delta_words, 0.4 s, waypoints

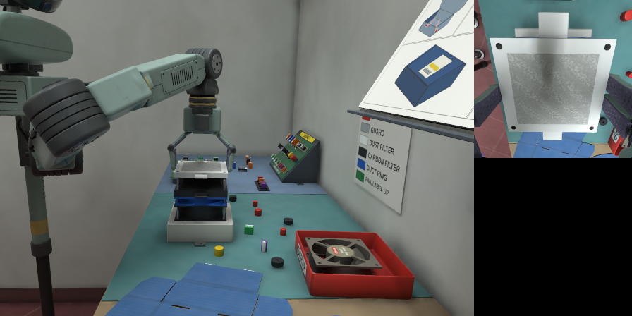R -78 212 858, 0 100 0, 100 0 7, 119. Base. Camera 366, 1 21 98, 100 -3 0

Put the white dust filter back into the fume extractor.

R down 14 tipaway 0 close 9 B500500500
